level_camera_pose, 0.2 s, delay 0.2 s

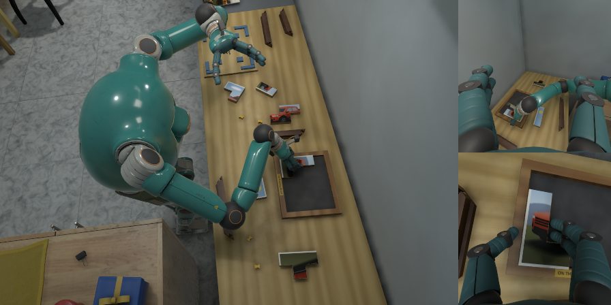R 176 1185 610, 53 85 1, 23 -13 -96, 52, tips 0 -35 145, 12 34 147, -12 34 147. L -21 757 696, 44 15 -89, -90 6 -44, 126, tips 0 75 145, 12 -74 147, -12 -74 147. Base. Camera 1228, -6 87 48, 100 7 0
R544796403553585501523487404052t500500500i500500500m500500500 L495689424544515411410506456126t500500500i500500500m500500500 B500500500

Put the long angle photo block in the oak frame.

R543793404553585501524487404055t500497500i500503500m500502500 L495689424544515411410506457126
